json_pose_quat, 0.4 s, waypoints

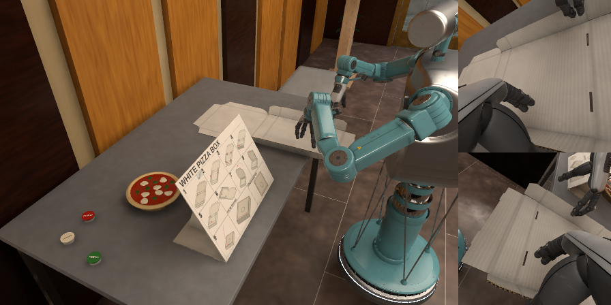R 394 -146 85, -12 -18 -98, 28 94 -21, 96, tips 15 -12 123, 22 106 124, 4 106 125. L 459 133 80, -13 17 -98, -67 71 21, 96, tips 15 12 123, 21 -105 124, 4 -106 125. Base. Camera 206 1326 885, 37 -72 -59, -89 -45 -2
{"right": {"position": [0.394, -0.146, 0.085], "rotation": [0.048, -0.148, -0.983, 0.097], "gripper": 0.096, "thumb": [0.015, -0.012, 0.123], "index": [0.022, 0.106, 0.124], "middle": [0.004, 0.106, 0.125]}, "left": {"position": [0.459, 0.133, 0.080], "rotation": [0.026, 0.366, -0.924, -0.105], "gripper": 0.096, "thumb": [0.015, 0.012, 0.123], "index": [0.021, -0.105, 0.124], "middle": [0.004, -0.106, 0.125]}, "base": [0.000, 0.000, 0.000]}

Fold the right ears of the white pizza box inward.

{"right": {"position": [0.383, -0.136, 0.079], "rotation": [0.056, -0.095, -0.993, 0.043], "thumb": [0.016, -0.012, 0.123]}, "left": {"position": [0.503, 0.111, 0.070], "rotation": [0.012, 0.497, -0.866, -0.054], "index": [0.020, -0.105, 0.124]}}
